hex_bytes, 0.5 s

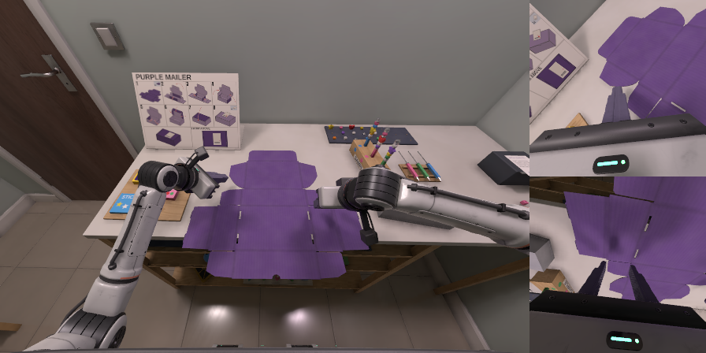R 190 484 321, 0 89 46, -100 0 0, 54. L -143 491 432, 33 72 61, 73 21 -65, 0. Base. Head 0 48. Camera 1327, 0 74 67, 100 0 0

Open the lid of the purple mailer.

C0FB0B62780095B804000B465AFBBB7219C36A3FFA800800800800800
